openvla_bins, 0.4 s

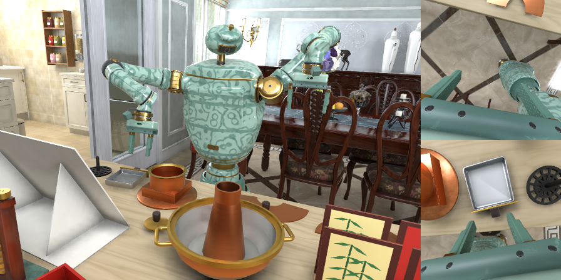R -270 46 1105, -11 99 3, -96 -12 25, 60. L 344 -115 1038, -5 96 28, -92 -15 37, 110. Base. Camera 1234, 5 -96 -28

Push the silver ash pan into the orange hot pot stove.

120 143 133 125 127 128 139 128 128 128 128 128 128 255 128 128 128
